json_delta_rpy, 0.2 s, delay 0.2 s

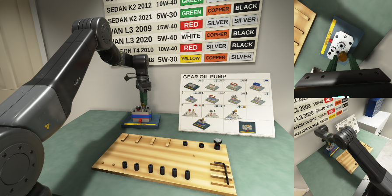R 784 -56 120, 0 0 -100, 81 59 0, 35. Base. Camera -94 -308 410, 93 25 -28, 24 -97 -5

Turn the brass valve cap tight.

{"arm": {"grip": 0.00}}
